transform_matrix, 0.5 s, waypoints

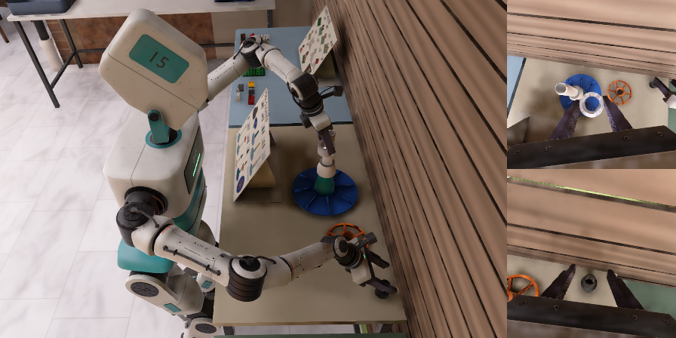R 734 -151 93, 70 10 -71, 14 -99 0, 76. L 537 175 339, 31 13 -94, 40 -92 0, 55. Base. Camera 446 -817 1212, -11 70 -71, 99 11 -5
right matrix: 0.698 0.142 0.702 0.734 0.100 -0.990 0.101 -0.151 0.709 0.000 -0.705 0.093; gripper: 0.076
left matrix: 0.862 0.398 0.314 0.537 0.375 -0.918 0.132 0.175 0.340 0.003 -0.940 0.339; gripper: 0.055
base: 0.000 0.000 0.000

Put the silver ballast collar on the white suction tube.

right matrix: 0.698 0.142 0.702 0.734 0.100 -0.990 0.100 -0.151 0.709 0.000 -0.705 0.093
left matrix: 0.923 0.188 0.335 0.552 0.178 -0.982 0.062 0.259 0.341 0.003 -0.940 0.379; gripper: 0.045
